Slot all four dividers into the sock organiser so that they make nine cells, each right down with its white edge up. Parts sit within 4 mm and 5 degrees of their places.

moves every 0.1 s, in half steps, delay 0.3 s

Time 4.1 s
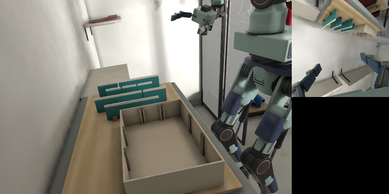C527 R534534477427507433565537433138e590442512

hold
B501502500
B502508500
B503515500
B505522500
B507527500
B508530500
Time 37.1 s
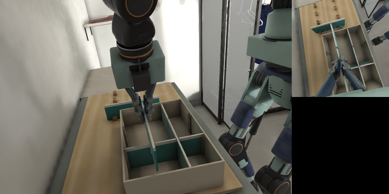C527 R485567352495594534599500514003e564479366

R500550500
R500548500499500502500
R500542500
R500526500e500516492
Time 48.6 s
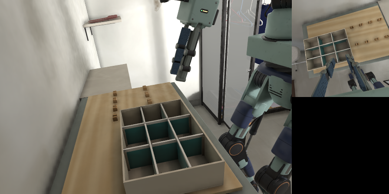C527 R511548376467594496487499599044e595428412

hold
hold
hold
hold
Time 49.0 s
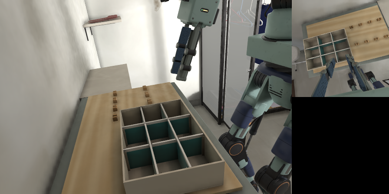C527 R511548376467594496487499599044e595428412

hold
hold
hold
hold
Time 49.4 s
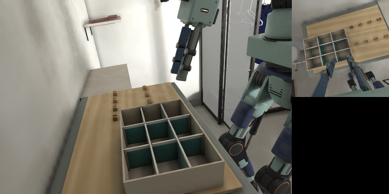C527 R511548376467594496487499599044e595428412

hold
hold
hold
hold
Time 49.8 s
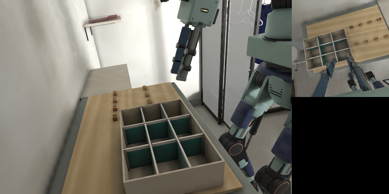C527 R511548376467594496487499599044e594428412

done
